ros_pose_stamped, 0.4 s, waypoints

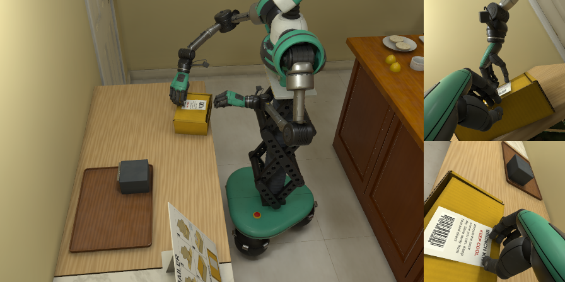R 467 -22 972, 1 0 -100, 37 93 1, 31, tips 15 23 124, 21 70 125, 4 70 125, -12 70 122, -27 73 109. L 298 2 961, 70 -24 -67, -67 8 -74, 6, tips 16 -38 123, 21 -58 124, 4 -61 125, -13 -60 121, -27 -63 110. Base. Camera 470 1578 2126, -7 -75 -66, -100 8 0
right_pose: {position: {x: 0.4668, y: -0.0222, z: 0.9717}, orientation: {x: 0.191, y: 0.982, z: 0.003, w: 0.005}}
right_gripper: {position: 0.0315}
right_thumb: {thumb_x: 0.0149, thumb_y: 0.0234, thumb_z: 0.1241}
right_index: {index_x: 0.0209, index_y: 0.0699, index_z: 0.1253}
right_middle: {middle_x: 0.0040, middle_y: 0.0699, middle_z: 0.1251}
right_ring: {ring_x: -0.0123, ring_y: 0.0704, ring_z: 0.1215}
right_little: {little_x: -0.0270, little_y: 0.0726, little_z: 0.1094}
left_pose: {position: {x: 0.2975, y: 0.0019, z: 0.9605}, orientation: {x: -0.583, y: 0.702, z: -0.349, w: 0.212}}
left_gripper: {position: 0.0064}
left_thumb: {thumb_x: 0.0156, thumb_y: -0.0382, thumb_z: 0.1229}
left_index: {index_x: 0.0209, index_y: -0.0578, index_z: 0.1243}
left_middle: {middle_x: 0.0041, middle_y: -0.0614, middle_z: 0.1245}
left_ring: {ring_x: -0.0126, ring_y: -0.0603, ring_z: 0.1214}
left_little: {little_x: -0.0271, little_y: -0.0629, little_z: 0.1096}
base: {forward: 0.0000, left: 0.0000, turn_left: 0.000}

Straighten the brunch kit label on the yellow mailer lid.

right_pose: {position: {x: 0.4668, y: -0.0236, z: 0.9672}, orientation: {x: 0.191, y: 0.982, z: 0.001, w: 0.004}}
right_gripper: {position: 0.0319}
right_thumb: {thumb_x: 0.0162, thumb_y: 0.0220, thumb_z: 0.1244}
right_index: {index_x: 0.0211, index_y: 0.0697, index_z: 0.1254}
right_middle: {middle_x: 0.0041, middle_y: 0.0701, middle_z: 0.1251}
right_ring: {ring_x: -0.0123, ring_y: 0.0705, ring_z: 0.1215}
right_little: {little_x: -0.0271, little_y: 0.0728, little_z: 0.1094}
left_pose: {position: {x: 0.2949, y: -0.0059, z: 0.9365}, orientation: {x: -0.528, y: 0.769, z: -0.295, w: 0.205}}
left_gripper: {position: 0.0057}
left_thumb: {thumb_x: 0.0154, thumb_y: -0.0398, thumb_z: 0.1224}
left_index: {index_x: 0.0209, index_y: -0.0571, index_z: 0.1244}
left_middle: {middle_x: 0.0041, middle_y: -0.0596, middle_z: 0.1249}
left_ring: {ring_x: -0.0126, ring_y: -0.0596, ring_z: 0.1214}
left_little: {little_x: -0.0271, little_y: -0.0622, little_z: 0.1096}
base: {forward: 0.0001, left: 0.0000, turn_left: 0.001}
